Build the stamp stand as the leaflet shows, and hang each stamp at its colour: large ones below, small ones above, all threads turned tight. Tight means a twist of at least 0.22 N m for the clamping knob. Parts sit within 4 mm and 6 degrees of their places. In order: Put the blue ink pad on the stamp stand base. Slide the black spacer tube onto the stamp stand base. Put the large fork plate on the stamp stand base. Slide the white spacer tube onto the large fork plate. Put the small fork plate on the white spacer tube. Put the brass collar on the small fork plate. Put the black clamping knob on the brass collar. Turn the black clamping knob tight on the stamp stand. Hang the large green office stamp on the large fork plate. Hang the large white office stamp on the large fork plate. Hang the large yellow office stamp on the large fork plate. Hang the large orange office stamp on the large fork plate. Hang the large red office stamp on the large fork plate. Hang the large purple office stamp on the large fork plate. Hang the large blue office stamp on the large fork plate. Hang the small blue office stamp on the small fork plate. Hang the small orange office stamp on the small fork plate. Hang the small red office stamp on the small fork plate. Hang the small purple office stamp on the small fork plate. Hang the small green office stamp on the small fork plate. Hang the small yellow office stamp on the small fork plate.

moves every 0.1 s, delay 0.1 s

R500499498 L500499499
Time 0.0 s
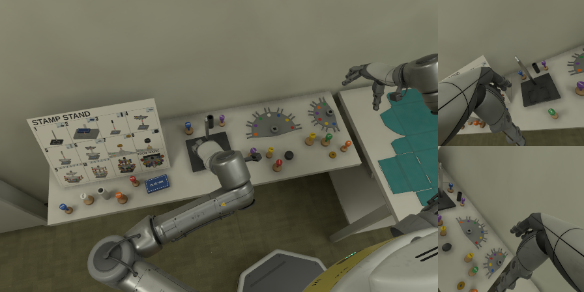C564 R610702395500600500447500585104t509490633i525612635m507613635r489613631e675599324 L494727348500600500553500415104t509510633i525388635m507387635r489387631e440692270

Li499500500m500502500
Li497500500m499521498r499511501
Li494500500m498547484r499545493
Li493500500m500559458r500564468
Lm501543453r501555443
Li497500500m502519466r502526448
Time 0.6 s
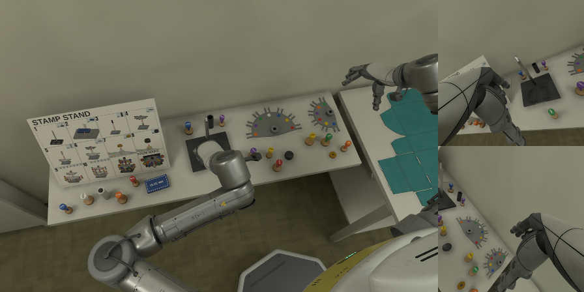C564 R610702395500600500447500585104t509490633i525612635m507613635r489613631e675599324 L494727348500600500553500415075t509510633i518388635m506449598r488451601e440692270

hold
Lm500502493
Lm500500495r500500498
Ri499500500m500498500 Lm500500496
Ri497500500m499479498r500489501
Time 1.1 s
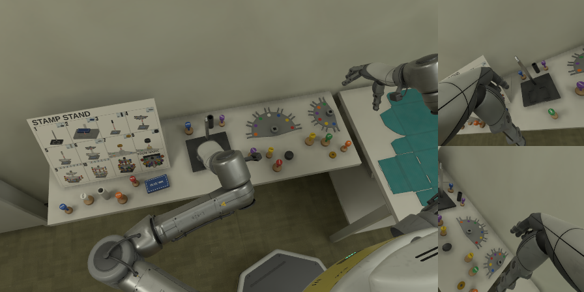C564 R610702395500600500447500585104t509490633i524612635m507611635r489613631e675599324 L494727348500600500553500415074t509510633i516388634m506453581r489456572e440692270

Ri494500500m498453484r499455493
Ri493500499m500441458r499436468
Rm501457453r500445443
Rm502481466r501474448
Rr501494475
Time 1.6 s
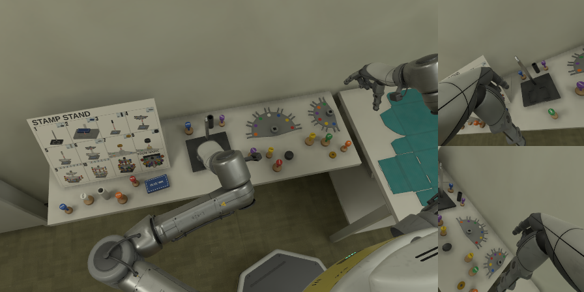C564 R610702395500600500447500585074t509490633i517612634m506548588r488543580e675599324 L494727348500600500553500415074t509510633i516388634m507453581r489456572e440692270

Rm500498493r501499493
Rm500500495r501500497
Rm500500496
Rr500501498
hold
hold
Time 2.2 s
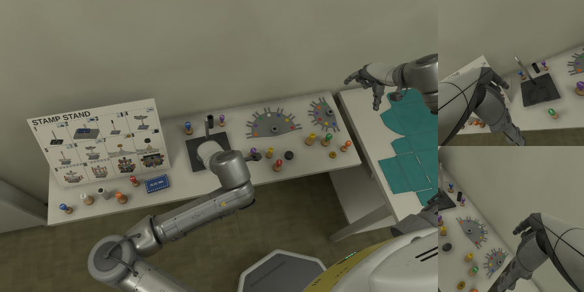C564 R610702395500600500447500585074t509490633i517612634m507547581r489543572e675599324 L494727348500600500553500415074t509510633i516388634m507453581r489456572e440692270

R500496498 L500497498
R500489498e498491502 L500490498e500491500
R500480498e498482502 L499480498e500482500
R500473499e497475501 L499473499e500476500
R500472498e494473499 L500473498e500476501
R500474498e495475500 L500475499e500476501
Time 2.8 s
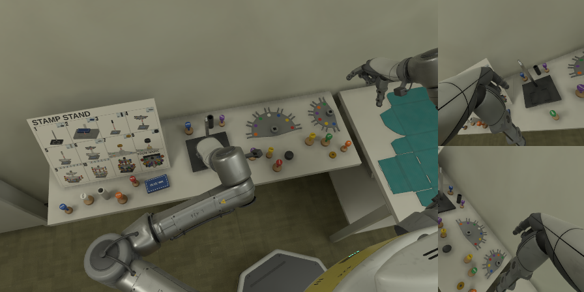C564 R610694395500600499447500585074t509490633i517612634m507547581r489543572e673589323 L494719348500600500553500415074t509510633i516388634m507453581r489456572e440683270

R500479498e500480504 L499479499e500479500
R500487499e506489509 L499487499e500485498
Re504496508
hold
hold
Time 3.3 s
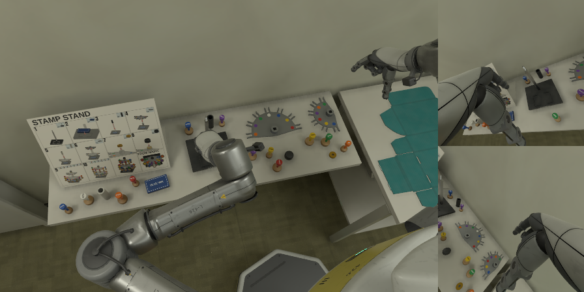C564 R610687395500600500447500585074t509490633i517612634m507547581r489543572e675584324 L494712348500600500553500415074t509510633i516388634m507453581r489456572e440677270

hold
hold
hold
hold
hold
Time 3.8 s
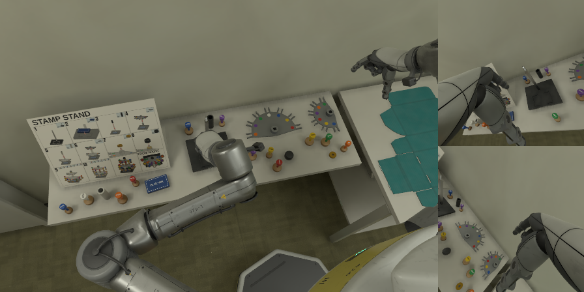C564 R610687395500600500447500585074t509490633i517612634m507547581r489543572e675584324 L494712348500600500553500415074t509510633i516388634m507453581r489456572e440677270

hold
L500499498
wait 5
B502506496
B505516490
B510528482
B514539476
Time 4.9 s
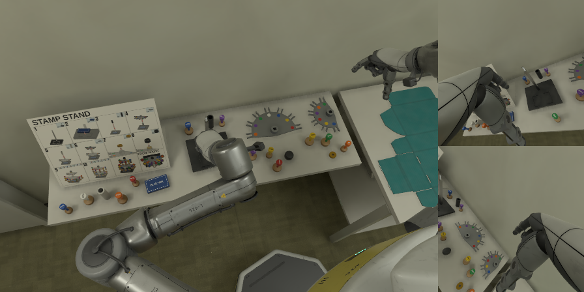C564 R610688394499600499449500586074t509490633i517612634m507547581r489543572e671583320 L493712349499600500551500414074t509510633i516388634m507453581r489456572e434677272

R495498497 B517548470
B520556465
B522561461
B524564459
B524565458
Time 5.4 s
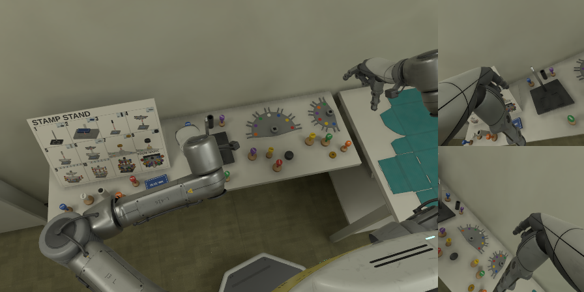C564 R599687384500600500459500591074t509490633i517612634m507547581r489543572e651584304 L477712353500600500541500409074t509510633i516388634m507453581r489456572e410677285

B524565459
B522561461
B520555465
B517547470
B513538476
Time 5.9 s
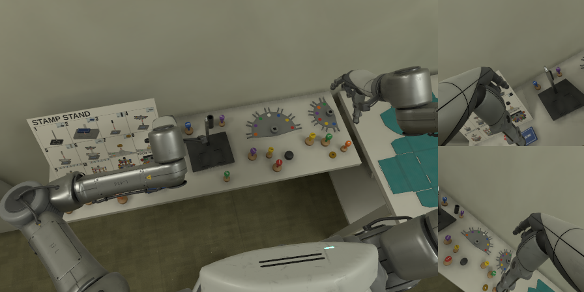C564 R585687375500600500472500596074t509490633i517612634m507547581r489543572e628584289 L461712361500600500528500404074t509510633i516388634m507453581r489456572e387677302

B509527483
B505515490
hold
hold
hold
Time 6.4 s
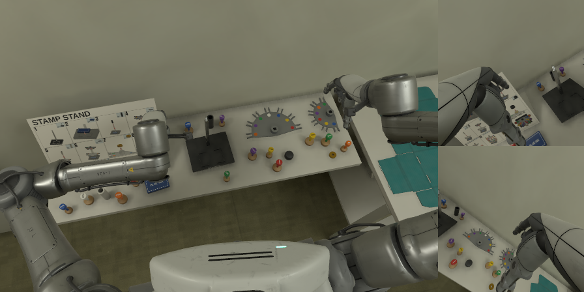C564 R582687373500600500476500597074t509490633i517612634m507547581r489543572e622584285 L457712364500600500524500403074t509510633i516388634m507453581r489456572e381677307

hold
hold
hold
hold
hold
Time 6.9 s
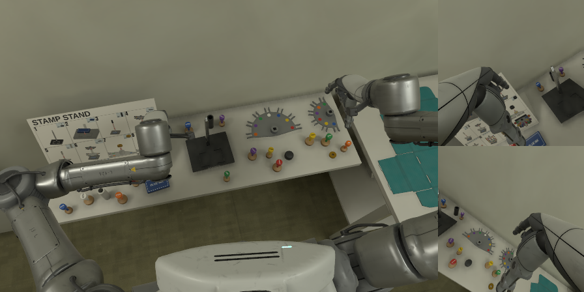C564 R582687373500600500476500597074t509490633i517612634m507547581r489543572e622584286 L457712364500600500524500403074t509510633i516388634m507453581r489456572e381677307

hold
hold
hold
hold
hold
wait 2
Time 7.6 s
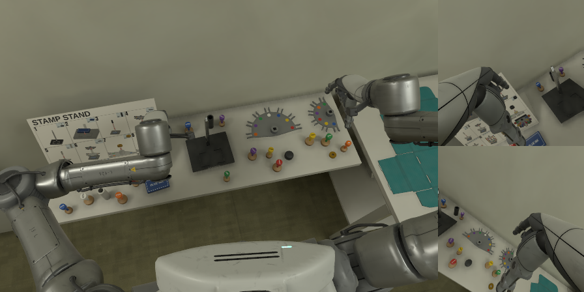C564 R582687373500600500476500597074t509490633i517612634m507547581r489543572e622584285 L458712364500600500524500403074t509510633i516388634m507453581r489456572e381677307

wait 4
R501498500
R504497504502501500500
R508496509504502499500e515513501
R513495514505503499500e523521500
R518495518506504498500e528527501
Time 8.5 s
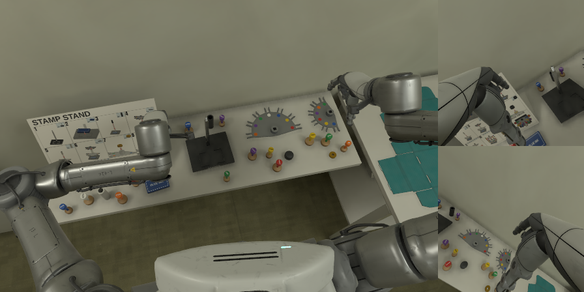C564 R585686377500600504479496598074t509490633i517612634m507547581r489543572e627588285 L457712364500600500524500403074t509510633i516388634m507453581r489456572e381677307

R521496520506505498500e533534503
R522499521505506498500e536543506
R521503521504506497500e536551510
R517509520501505497500e534559515
R512514519498503497500e530565521
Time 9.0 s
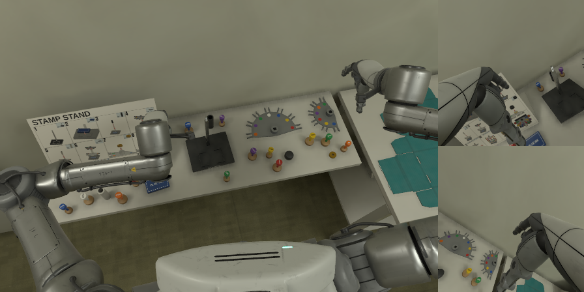C564 R596687389504599510487491599074t509490633i517612634m507547581r489543572e643609288 L458712364500600500524500403074t509510633i516388634m507453581r489456572e381677307

R504520516494501497500
R494524512491498497500e517572533
R484526508489495497500e508569537
R474525506487492498500e498567543
R466523503486489498500e491563544
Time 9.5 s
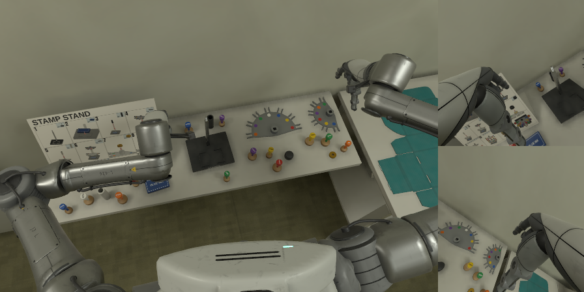C564 R592699395508600494482507598074t509490633i517612634m507547581r489543572e650641303 L458712364500600500524500403074t509510633i516388634m507453581r489456572e381677307

R461519500486486498500e484555545
R459514497487484498500e479547542
R460508496489484498500e476538539
R463505495490485498500e476532534
R469501495492487499500e477524529
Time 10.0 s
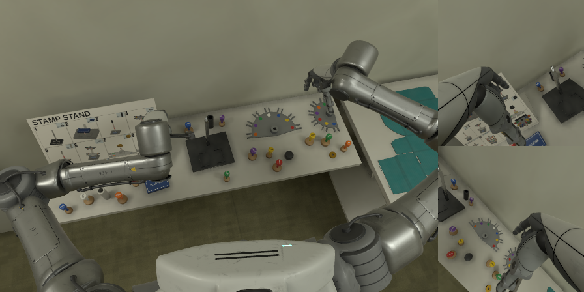C564 R573706393515596475458529586074t509490633i517612634m507547581r489543572e640663323 L457712364500600500524500403074t509510633i516388634m507453581r489456572e381677307

R476500495494489500500e481518522
R485498496497493500500e487511514
R492499497498497500500
hold
R499499498500500500500
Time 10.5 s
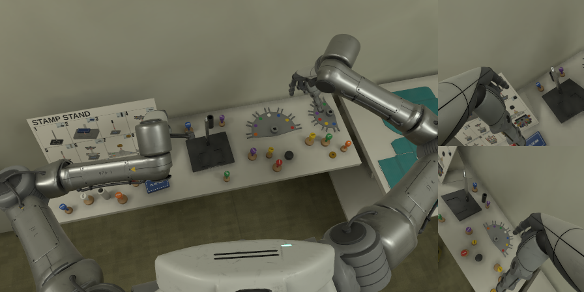C564 R566707392518594471449534579074t509490633i517612634m507547581r489543572e635668329 L458712364500600500524500403074t509510633i516388634m507453581r489456572e381677307

hold
hold
hold
hold
R499498498
hold
R499498498
R499498498
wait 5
Rt500504501i499492502 L490497498497503500500t501496501i500506501
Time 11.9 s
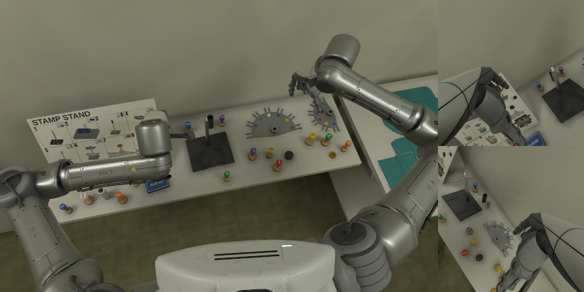C564 R566706392518594471449534579074t509490633i517612634m507547581r489543572e635668329 L458712364500600500524500403074t509510633i516388634m507453581r489456572e381677307

Rt501508501i499489502 L480495497493507499500t501492501i500510501
Rt502511500i500486501 L466493496488512499500t502490501i500512501
Rt502511500i500488500 L457491494485516499500t502489500i500511500
Rt501509500i500490500 L453489494483517499500t502491500i500510500
Rt502509500i500491500 L455489494484517498500t502491500i500511500
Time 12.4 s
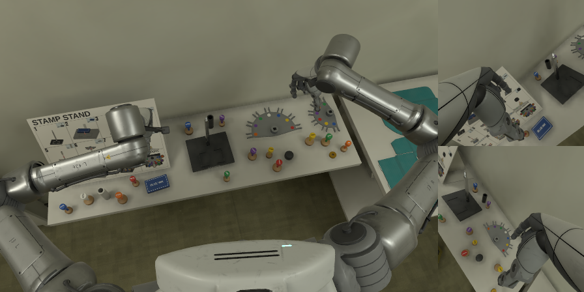C564 R566706392518594471449534579051t511504634i516594636m507547581r489543572e635668329 L441709361498598479503479402051t511496634i516404635m507453581r489456572e369667296

Rt502510500i500490500 L465491496487513498500t502491500i500511500
Rt502510500i500496500 L477493497492509499500t502490500i500505500
Rt501504500i500496500 L489496498496504500500t502491500i500505500
Rt501503500i500497500 Lt500498500i500505500m500500499r500500499
Rt500502500 Lt500489499i501516498m500500497r500500497
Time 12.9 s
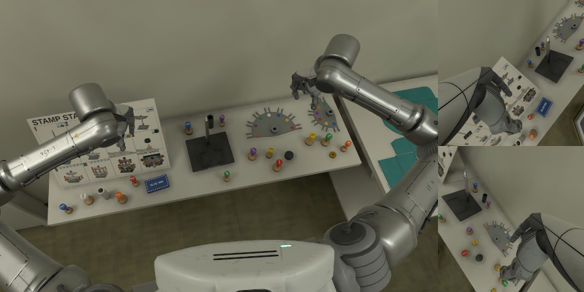C564 R566706392518594471449534579036t513514634i516585636m507547581r489543572e635668329 L430706360496594466489466407033t513484634i516416636m507453580r489456571e365661291

L500500499500500500500t500501500i500501500m501500500r501500500
Rt500502500 Lt500499500m500500501r500500501
R498500498t500502500
R491504496501500501500t500501500i500502500
R481510493501501502500t500497500i500504500
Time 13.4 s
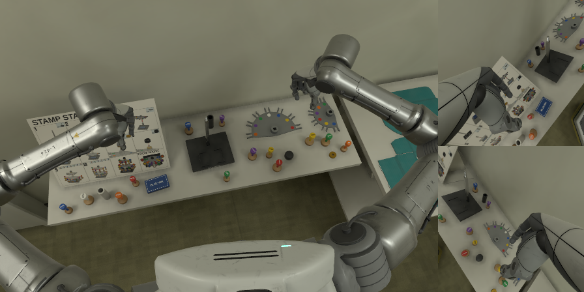C564 R565707391518594472448534579032t513517634i516584636m507547581r489543572e635669329 L430706360496594466489466407031t513482634i516417636m507453580r489456571e365661291

R469518489501502503500t499495500i500506500
R459524485501503504500 L499499498
R452528483502504505500
R449529482502504506500
R449529481502504506500
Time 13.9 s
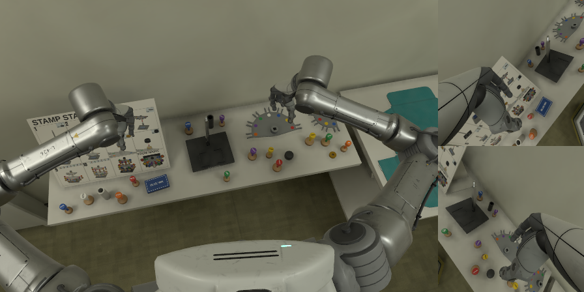C564 R544719385510596473451528582040t512512634i516590636m507547581r489543572e627682333 L430706360496594466489466407031t513482634i516417636m507453580r489456571e365661291

R449529482503503506500
R449530482503503506500
R449530482502504506500
R450530481502504506500
R450530482503504506500
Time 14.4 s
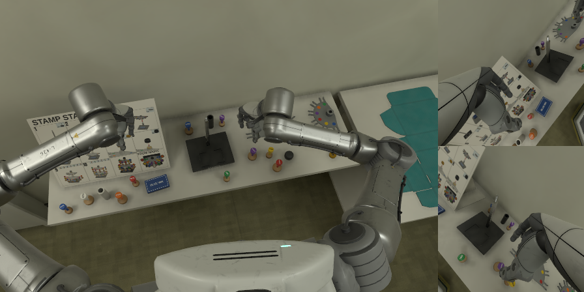C564 R515736375497597476454520587040t512512634i516590636m507547581r489543572e612701336 L430706360496594466489466407031t513482634i516417636m507453580r489456571e365661291

R450530482503503506500
R450530482502504506500
R450531482502504506500
R450530482503504506500
R450530482503503506500
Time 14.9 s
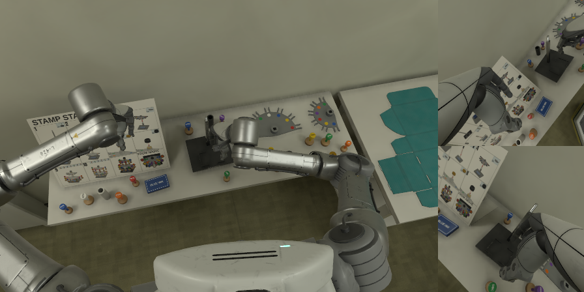C564 R491750368487597480458513590040t512512634i516590636m507547581r489543572e592720332 L430706360496594466489466407031t513482634i516417636m507453580r489456571e365661291

R450531482503504506500
R450531482503504506500e460526484 L501499499
R451531482503504506500e461523483
R451531483502504506500e461522481
R452531483502504506500e460521479
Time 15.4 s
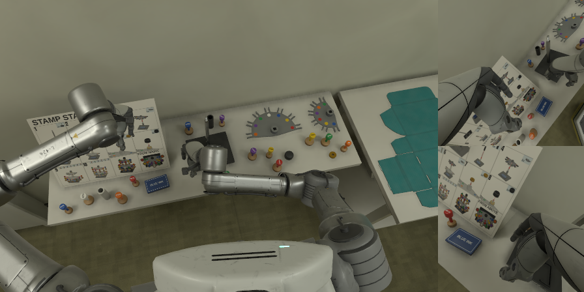C564 R465766359477596484463506593040t512512634i516590636m507547581r489543572e572733324 L430706359496594466489466407031t513482634i516417636m507453580r489456571e365661291

R454529484503504506500e461517479
R458527485503503506500
R468521488502502505500
R479514492501502503500
R491507497
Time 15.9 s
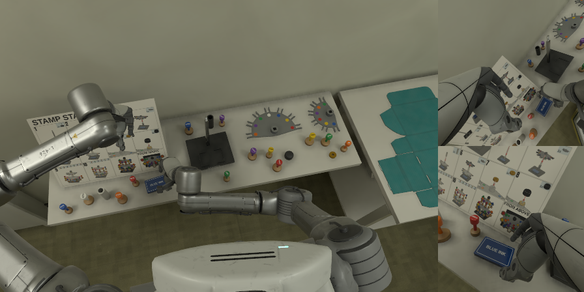C564 R444778352469594489468501595040t512512634i516590636m507547581r489543572e556739315 L430706359496594466489466407031t513482634i516417636m507453580r489456571e365661291

hold
hold
hold
R501499499
hold
R502500499
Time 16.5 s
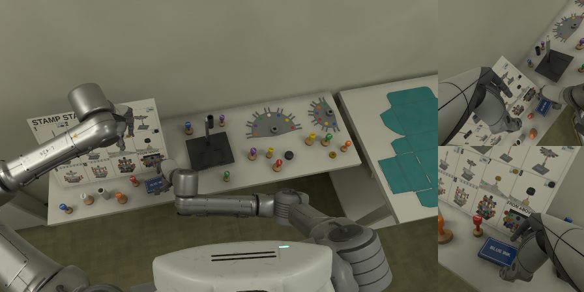C564 R444778352468594489468500595040t512512634i516590636m507547581r489543572e555739314 L430706359496594466489466407031t513482634i516417636m507453580r489456571e365661291

R502500500
hold
hold
hold
R496503499
R491508498501500501500t501503500i500499500
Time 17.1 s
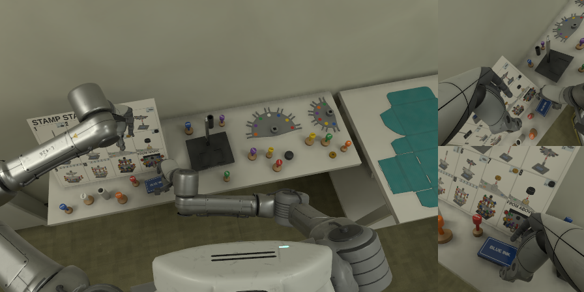C564 R443779353468594489468500595040t512512634i516590636m507547581r489543572e555740314 L430706359496594466489466407031t513482634i516417636m507453580r489456571e365661291

R489510497t501506500i500495500
R491509497t502509500i500492500
R495505497t502509500i500489500
Rt501508500i500489500
Rt499500500i500496500m500500499r500500499
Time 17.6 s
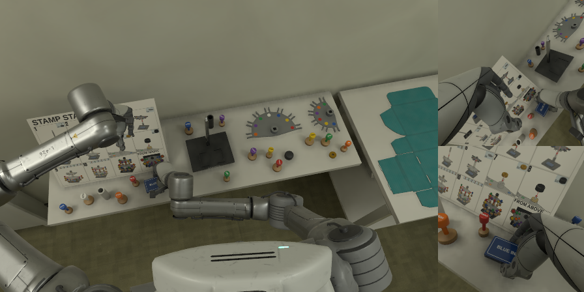C564 R439782352468594489468500595030t513519634i516583636m507547580r489543572e551740312 L430706359496594466489466407031t513482634i516417636m507453580r489456571e365661291

Rt500506499i501490498m500500497r500500497
Rt500513497i502484496m500500496
Rt500515497i502484496r500500497
Rt501518497i502482497m500500497r500500497
Rt501517497m500500497r500500497
Rt501517497m500500497r500500497
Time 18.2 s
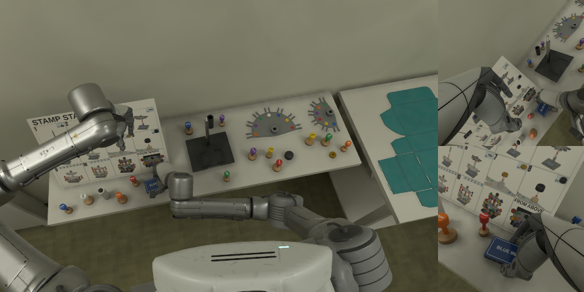C564 R439782352468594489468500595029t513519634i517581635m507547576r489544567e551740312 L430706359496594466489466407031t513482634i516417636m507453580r489456571e365661291

R502499500t501517498m500500497r500501497
R503492500t501517498m500500497r500501497
R506483502500501500500t501517497m500500497r500501497e505496508 L503500500t501498500i500502500
R519477508t501518497m500500497r500501497e515495512 L510505501501498498500t501495500i500505500
R533476515500501500500t501519497m500501497e527495513 L520512502502496495500t500499500i500501500
